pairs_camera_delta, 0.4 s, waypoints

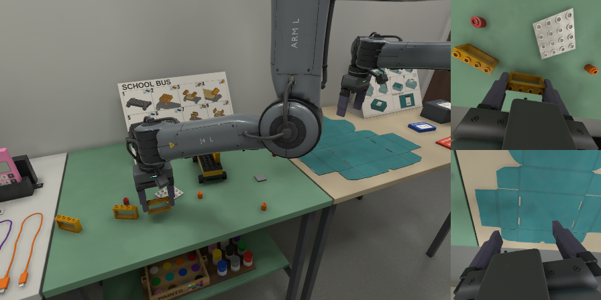R 445 -146 955, 0 86 51, 80 -31 51, 94. L -185 146 736, 0 86 51, 95 -17 27, 63. Base. Camera 1332, 0 -86 -51

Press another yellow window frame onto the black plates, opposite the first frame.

R: position x=+0 y=+0 z=+0 | L: position x=+38 y=-76 z=+39 rotation rx=+0.1 ry=-28.3 rz=-16.9 grip=-10
